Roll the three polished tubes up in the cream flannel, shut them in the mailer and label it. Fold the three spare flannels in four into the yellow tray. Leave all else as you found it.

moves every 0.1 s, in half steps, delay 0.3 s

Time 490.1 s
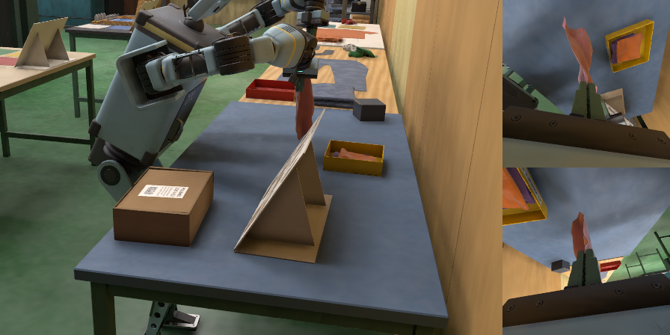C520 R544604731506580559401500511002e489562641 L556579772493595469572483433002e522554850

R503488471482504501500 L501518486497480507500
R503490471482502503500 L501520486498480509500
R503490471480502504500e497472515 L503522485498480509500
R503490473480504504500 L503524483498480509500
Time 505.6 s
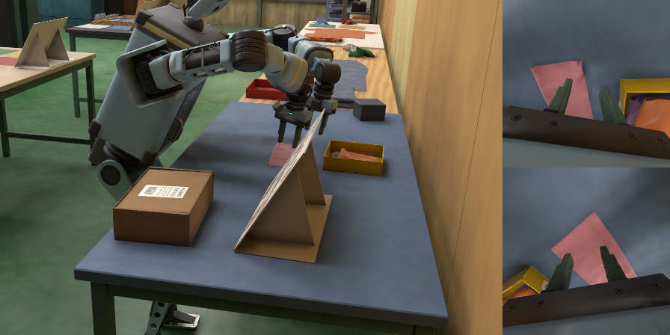C520 R535649718489599508419487557045e500562656 L563650758487599505581513443045e536576821

R483502517496522499500 L495502487496520499500
R483502517497522496500 L495500485496520499500
R483502517497522496500 L493502483498522498500
R483502519498522498504 L493502483497522496504
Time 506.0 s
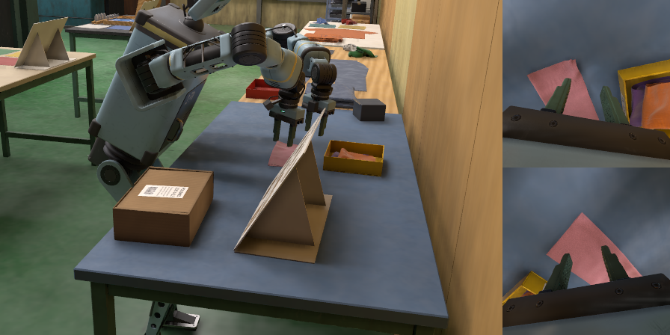C520 R531649721493600505428491569049e500558659 L563650755493600506571509431049e536576819

R486502521498520498500 L493504485495522497500
R488502523498520498500e504482530 L493504485496522499500e499498494
R488502523496522499500 L493504485498522498500
R490502520495522497505 L493502485497522496505
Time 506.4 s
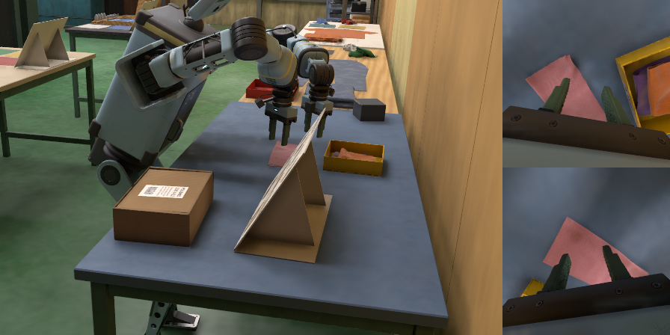C520 R527650725496600504441494581053e500555663 L561650751496600505559506420053e536577818

R491504518497522496500 L491504485496522499500
R495504517498522498500 L491502483496520499500
R497504517498522498500 L491504483497520496500
R499504516498522498503e506500519 L493504485497522496504
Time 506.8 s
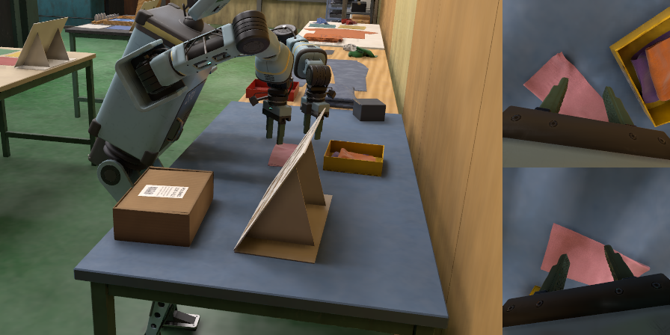C520 R525650730499600502455498589058e501552670 L560651748498600503544503410058e536577816

R501504516498522498500e507506517 L493504485498524498500
R503504516500522500500e505504517 L492504487498524500500
R505506513500522500500 L492506487500522500500
R505506513500524500503 L492506487500522500503e500502488
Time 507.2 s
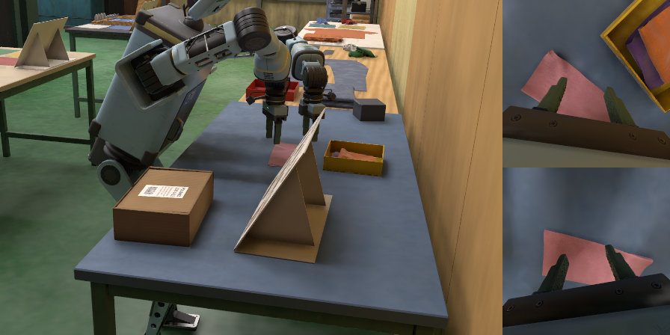C520 R524651734500600500471500596061e503551675 L558652744500600501529500404062e536578815

R503506514500524500500 L490506488500524500500e500502488
R503508514500522500500 L490508488500524500500e500504488
R505508513500522500500 L490508488500522500500e500504488
R505508513500524500504 L492508489500522500503e500506490
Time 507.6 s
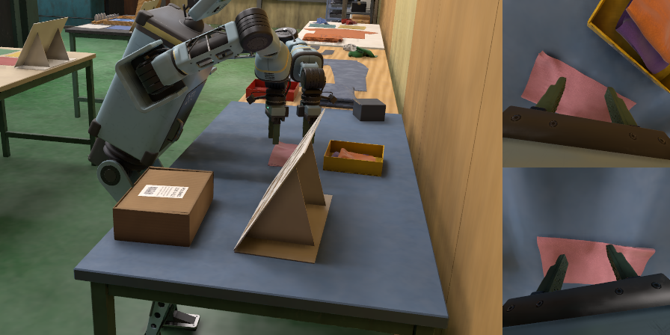C520 R525652737500600500489500599064e503551679 L556653741500600500511500401065e536579813

R504508511500524500500 L490510490500524500500e500506490
R504508509500522498500 L490508490500522500500
R503504506500514498500 L493504493500512500500
R503500504500504500500
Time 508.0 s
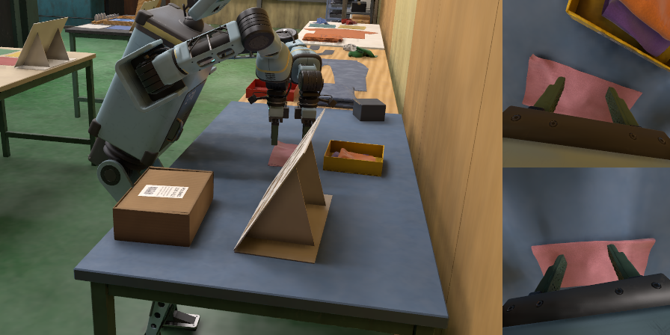C520 R526654740499600500507500600068e504552683 L554655739500600500493500400068e536580810

R500500502
hold
R500504500 L500504500
R500518500 L500518500500502500500
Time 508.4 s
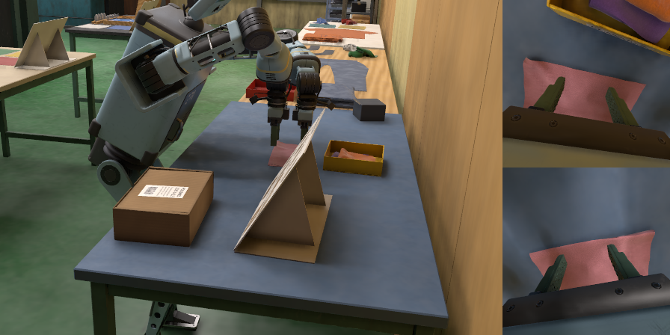C520 R526655742500600500515500599068e505552685 L553656737500600501485501401068e536580809

R500534502 L500534502
R503538504 L500538502
R502532502500502500500 L500530502
R500524500 L498524500
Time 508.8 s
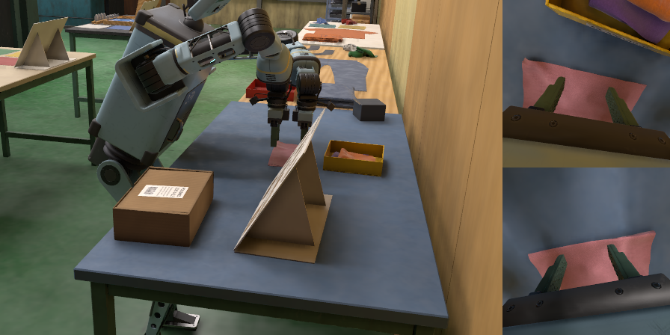C520 R526657742500600500515500599068e505553685 L553657737500600500485501401068e536581809

R500520500e508520499 L498518500
R500514500e507520495 L500514500
R500510500e506520491 L500510500
L500506500
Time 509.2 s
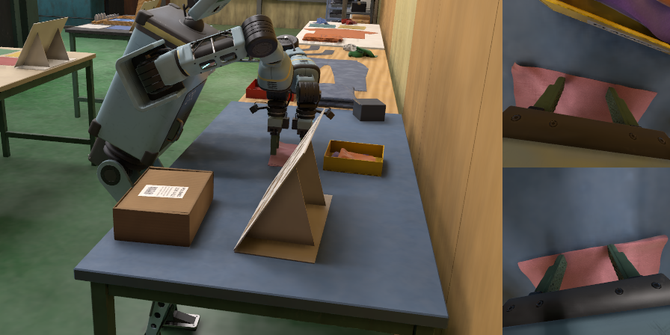C520 R527664742500600500516500599068e508559687 L552665738500600501484501401068e536586809

hold
hold
R500506500500500500493 L500506500500500502493
hold
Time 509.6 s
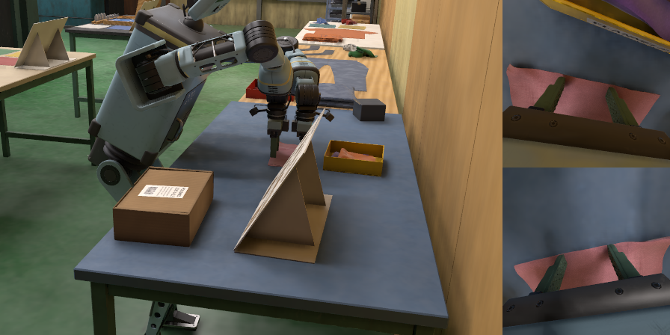C520 R527666742500600500516500599068e508561685 L553666738501600500484500401068e536586809

hold
hold
R500504498498500502495 L500506502500500500495
hold
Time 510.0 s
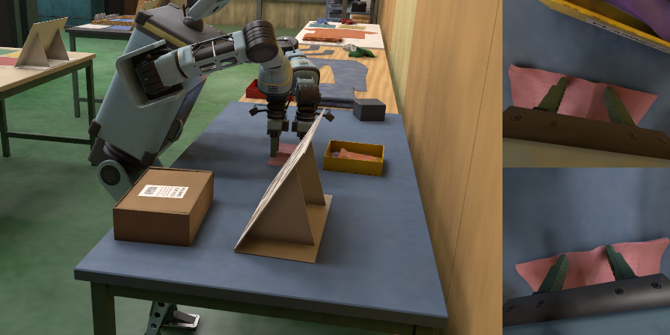C520 R527666742501600501516499599061e508561685 L553666738500600500484500401061e537587809

hold
hold
R500506498500500500494 L500506502500500500495
hold
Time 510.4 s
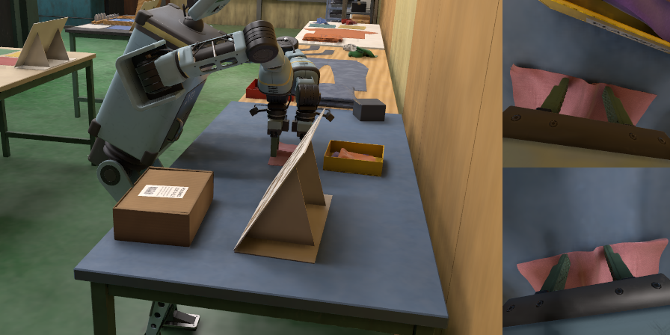C520 R527666742500600500516500599056e508561685 L553666738500600500484500401056e537587809

hold
hold
R500504498498500500495 L500506500500500502494
hold
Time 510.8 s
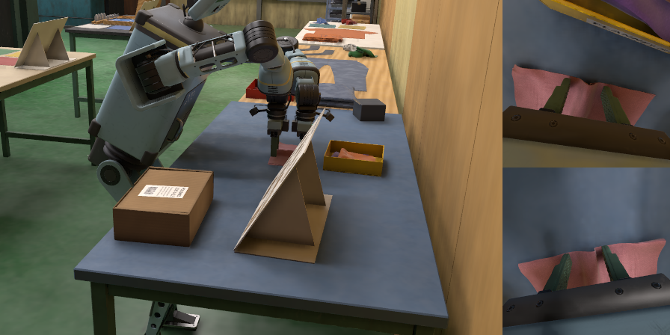C520 R527666742500600501516499599051e508561685 L553666738501600500484500401051e537587809

hold
hold
R500506498500500502494 L498506500500500500495
hold
hold
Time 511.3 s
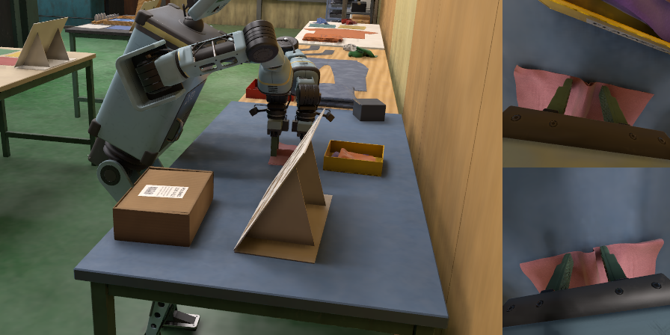C520 R527666742501600500516500599046e508561685 L553666738500600500484500401046e537587809

hold
R500506498498500500495 L500506502500500502494
hold
hold
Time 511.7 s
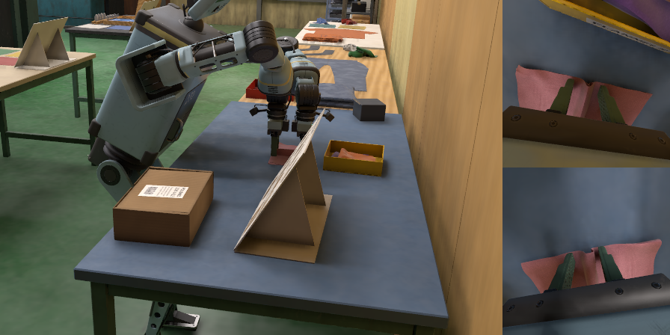C520 R527666742500600501516499599040e508561685 L553666738501600500484500401041e537587809

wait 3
R497506496500500502495 L500506502502500500496
hold
hold
R500506498498498500500
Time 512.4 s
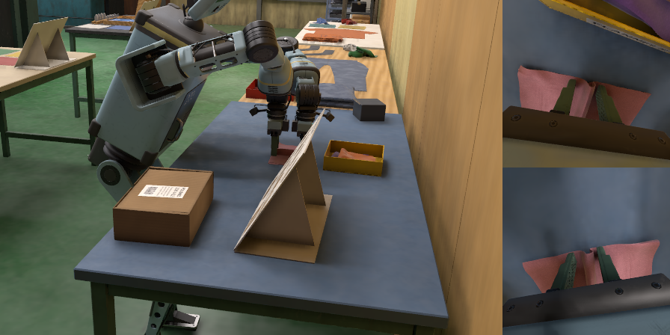C520 R527666742500600500516500599030e508561685 L553666738500600500484500401031e537587809

R500506498498498500496 L500506500500500500495
hold
hold
hold
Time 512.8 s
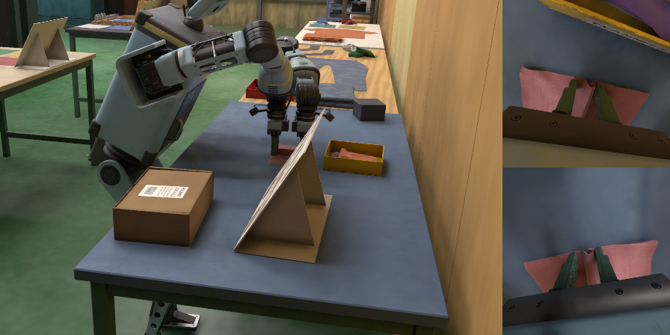C520 R527666742500600500516500599026e508561685 L553666738501600500484500401026e537587809

R500506498500500502496 L500506502500500502496
hold
hold
R500506498498500500500
R500506498498500500495 L500506500500500500495
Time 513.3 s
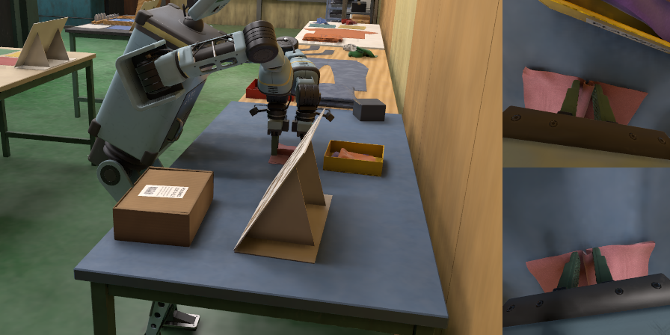C520 R527666742500600501516499599022e508561685 L553666738500600500484500401022e537587809

hold
hold
hold
R498506498500500500495 L498506502500500500496
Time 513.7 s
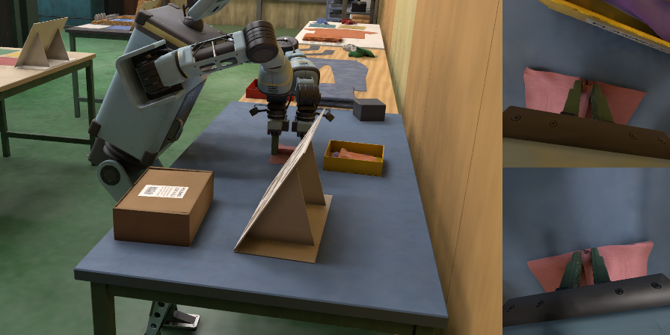C520 R527666742500600500516500599018e508561685 L553666738500600500484500401018e537587809

hold
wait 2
R500506498498500502496 L500506502502500502495
hold
hold
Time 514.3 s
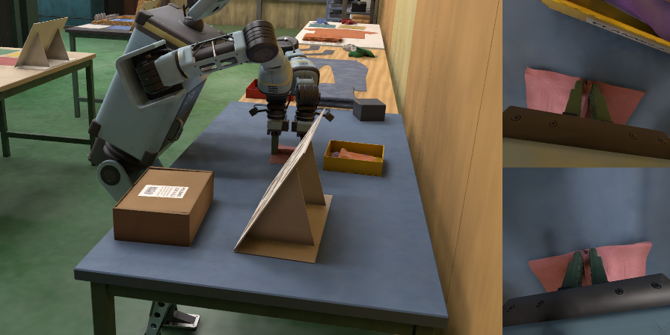C520 R527666742501600500516500599013e508561685 L553666738501600500484500401014e537587809

hold
R500506498500500500495 L500508502500500500495
R500506498500500500495
hold
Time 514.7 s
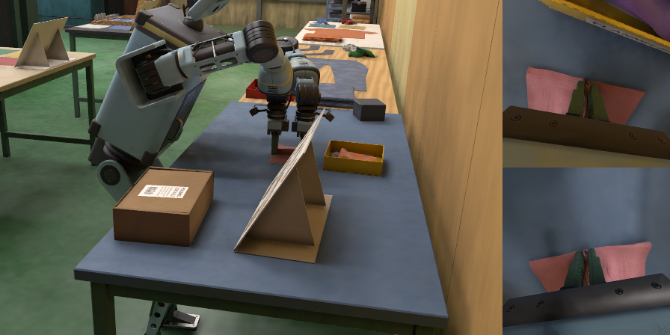C520 R527666742500600500516500599009e508561685 L553666738500600500484500401009e537587809

hold
hold
R500506498500500502490
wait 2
R500500500 L500502500
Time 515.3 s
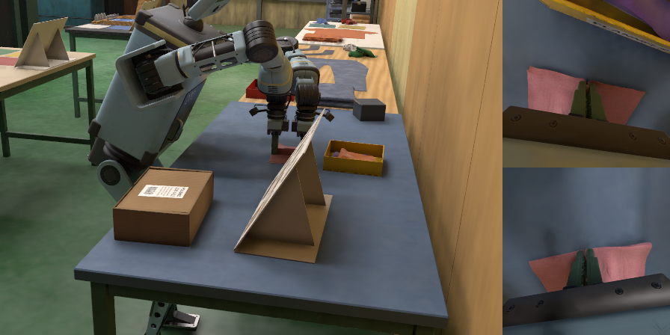C520 R527666742501600500516500599003e508561685 L553666738501600500484500401004e537587809

R500494500 L500496500e500490498
R500484500 L500486500
R498474500 L498474500
R498462500 L500460500
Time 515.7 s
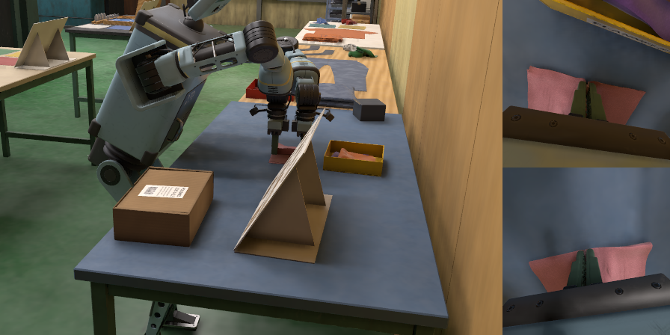C520 R527665742500600500516500599003e508561685 L553666738500600500484500401004e537586809

R500454500e486468492 L500454502
R500446500 L500446502
R500440500 L500438500
R500438498500494500500 L500438502500496502500e495464507
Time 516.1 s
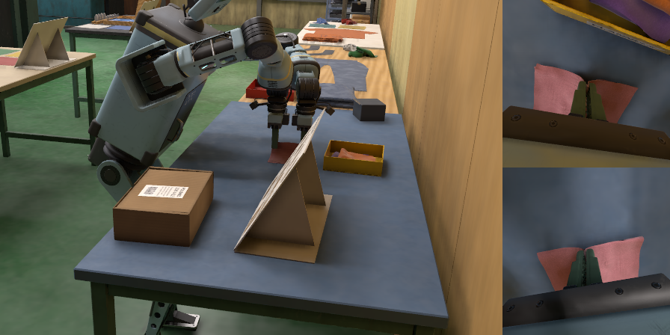C520 R527657742500600500516500599003e506556683 L552658738500600500484500401004e536581810

R501438496500490500500 L503440504500490500500
R503448493500488500500 L503448506502488500500
R505458493498486500500 L503456506502488500500
R506468491498482500500 L505468505500482500500
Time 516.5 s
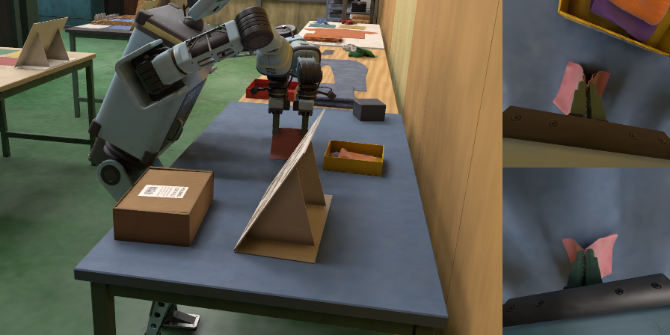C520 R527643742500600500512500599003e502549679 L553644738500600500488500401004e535574812

R508478488498478500500 L505480505498476500500
R508486486498476500500 L507486505498476500500
R508488486498476500500e494496491 L507488505498476498500e498486509
R509490484498476498500 L505488503498476498500e497488507
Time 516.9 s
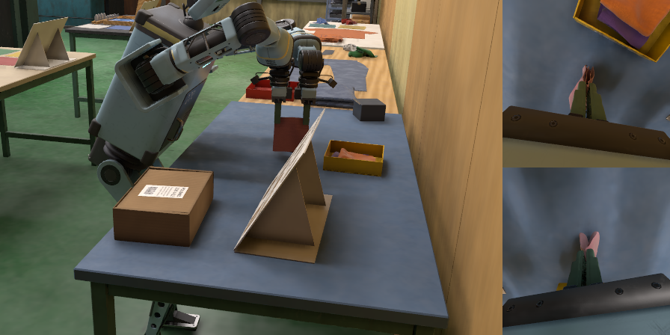C520 R528636739500600499498501600003e501548675 L554636739500600500502500400004e535570813

R511490482498476498500 L505488505498476500500e498492509
R513490481496474499500 L507490505496474501500e498490509
R513492481496474501500 L507494505498474498500
R513494481498476500500 L507494505498476498500
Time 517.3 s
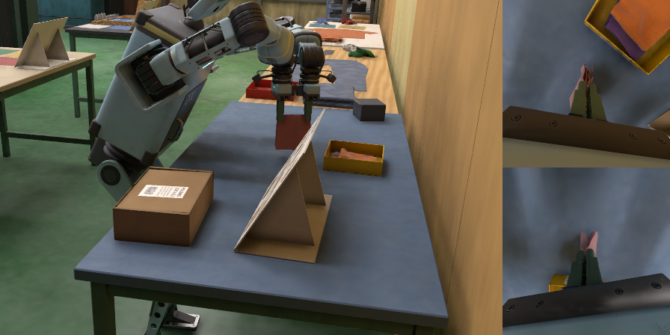C520 R530633736501600498480503598003e499547672 L555633740501600498520498402004e534568815

R514494479498476498500 L507492503498476498500
R515494481498476498500 L507494503498476500500
R515494483498476500500 L507494503498476500500
R517494485496474501500 L508494500498474498500
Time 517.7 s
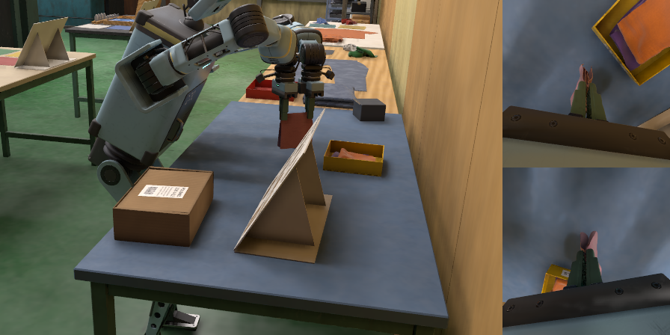C520 R533631731502600496462505592003e499548669 L556632741503600496538495408004e534566817

R517494485496474499500 L508494500498474498500
R517494485497476496500 L506496501495476497500
R518496486497476494500 L508496500495476495500
R520496486495476495500e497496496 L508496500497476494500e494486501
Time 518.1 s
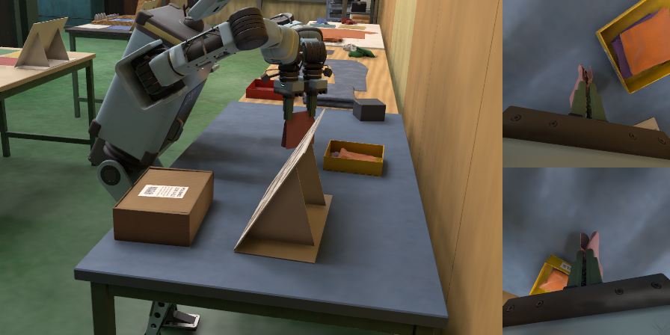C520 R537630728504600494445507583003e499550667 L558630742504600495555494417004e534565817

R520496486495476495500e495494497 L508496499497476494500
R522494488497476494500 L508494499495478495500
R522494488497476494500 L508496500497478494500
R524494487497476493500 L510494500497476494500
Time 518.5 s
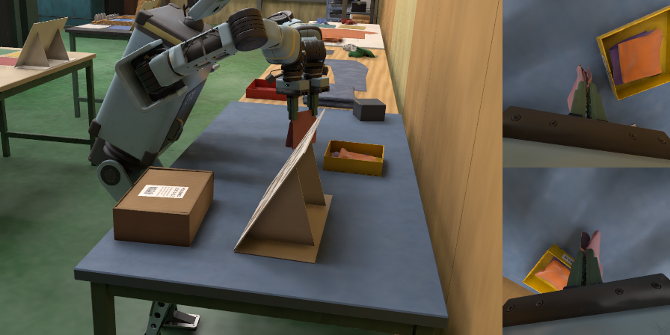C520 R541629725509599492431512571003e499550665 L560629742509599493569488429004e533563818

R524496487495476493500 L508496499495476495500
R524496487495476495500 L510496498495476495500
R526496489497476494500 L510496500497476494500
R528496489497476494500 L510498500497476494500
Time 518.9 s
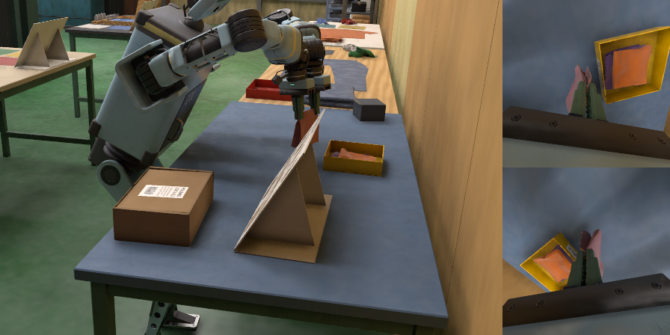C520 R546628722515598491420517557003e498551664 L562628742515599492580483443004e532562819

R528496489495478495500 L510498498497476494500e495486495
R528496489495478493500 L510498498497476494500
R529498491497476493500 L510496500497476493500
R529500491497476494500e499504496 L510498500495476493500
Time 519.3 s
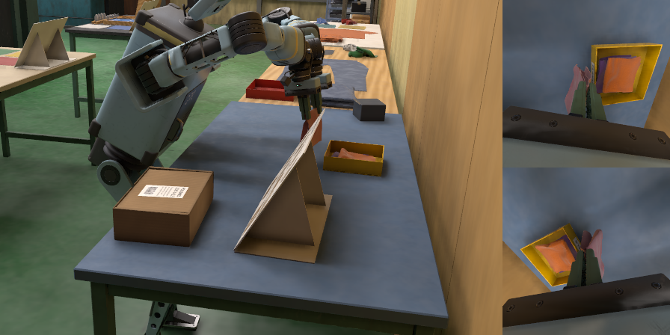C520 R552627719521598492412522541003e498552662 L564628741520598492588478459004e532560818

R527498491497478494500 L510498498495478495500
R517498495497486496500 L506500499498486498500
L502498500500496498500
hold
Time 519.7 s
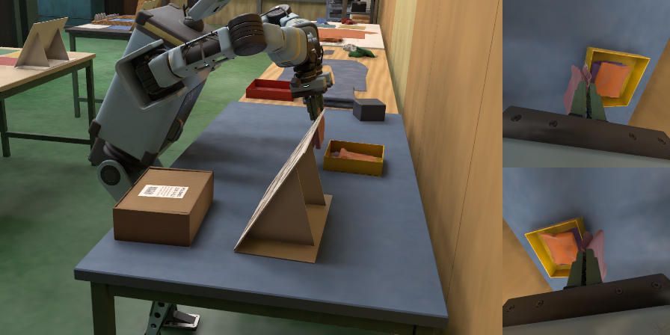C520 R558626717526596493407527525003e498553661 L566627741526596493593473476004e531559817

L500500502
hold
hold
hold
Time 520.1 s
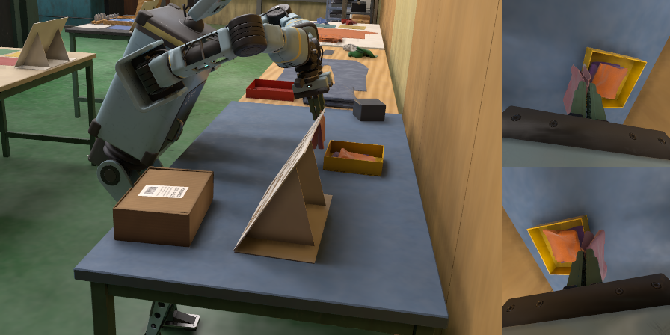C520 R559626717527596493407528523003e499554661 L566627741527596493593472477004e531558817

hold
R504498499 L504500499
R521494494496498491500 L521496494499500492500
R541492488495498483500 L541490488497500482500e497492493
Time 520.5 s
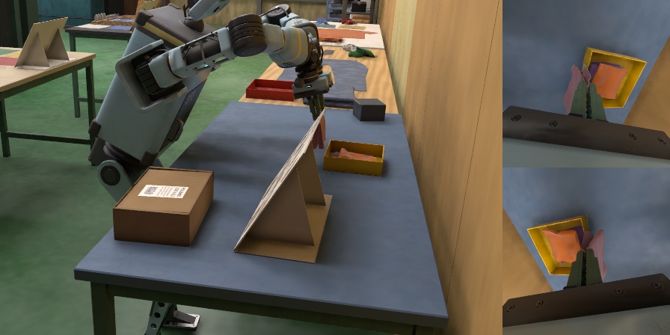C520 R559626717527596493407528523003e499554661 L566627741527596493593472477004e531558817

R550490486496500478500 L550490486494500479500e497492486
R554490486496500478500 L554490484494500479500
R556492485494500479500 L556492483494498479500
R556492485494500479500e506502511 L558492485494498477500
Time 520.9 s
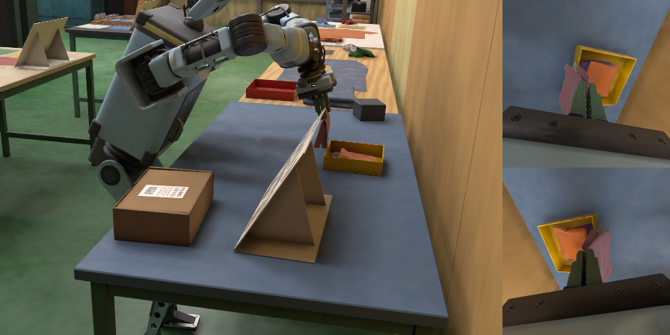C520 R567625715537592491410538522003e499553662 L574625739537593491590462478004e531557815

R558492485494500479500e507502513 L558494485494500477500
R560492485496498476500e508504513 L558494485494500479500
R560496485496498476500 L560496483494500479500
R562496484494500479500 L564496482494500479500
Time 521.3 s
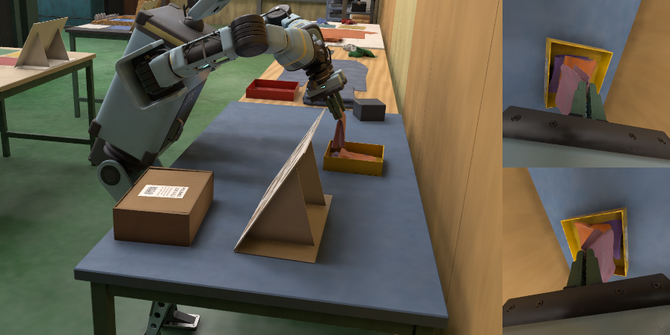C520 R579623711551585487417553520003e500554664 L587624736551585488583447480004e531559812

R568498483494500477500 L570498481494500477500
R576496482493500475500 L576496480493500475500e503522471
R582498481495500474500e521530527 L581498479493500475500e505526462
R586500480495498474500e521534527 L585500478493500475500e506536458
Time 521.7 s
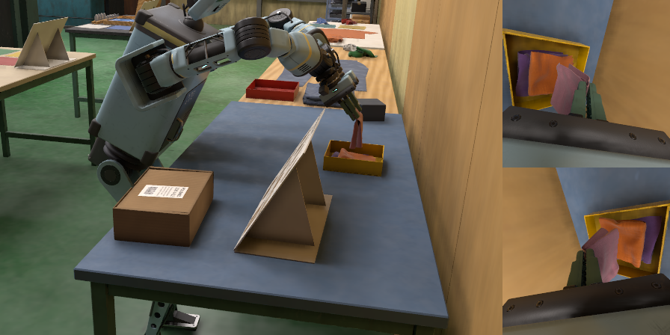C520 R594622708565574484428567517003e503558667 L601623732564575485573434483004e532563808

R586500482493498475500e522552520 L585500478493500475500
R578504481493500475500 L579504479493500475500
R564504484493500475500 L566504482493500473500
R549508489493500475500 L548508487493500475500
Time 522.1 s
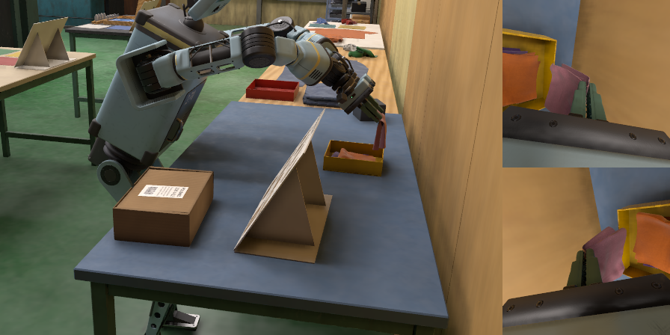C520 R612622704577561481441579514003e508567672 L619623728577561482560421486004e533571798

R531524494497500482500 L531524492495500485500
R520542496e507552505 L519542494499500492500
R512554498500500498500 L511552496499500496500
R506554497500500498500 L504554497e499546492
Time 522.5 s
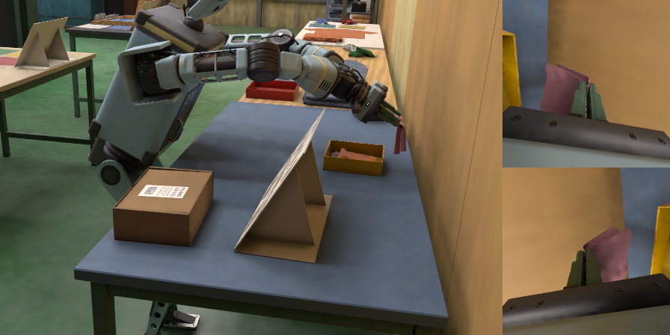C520 R623625701586547479455588511003e511576677 L631626725586547479546412489004e532581791

R489538504500500502500 L489540504500500502500
R471526508501500508500 L471526509501500508500
R455516510502500510500 L456516512502500512500
R445518512504500511500 L446518514502500512500
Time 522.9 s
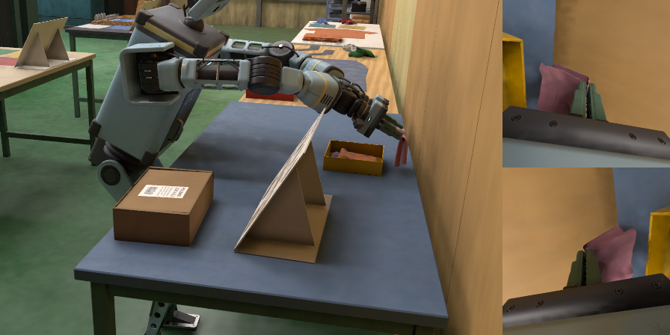C520 R624636701586547479455588511003e512585678 L631637725586547480546412489004e532590790

R445520512505500513500 L448520514505500513500
R449524512503500516500e492482481 L452522513505500515500
R453524511503500516500e493484485 L451524511505500515500
R457524510503500516500e496490489 L454524513503500514500
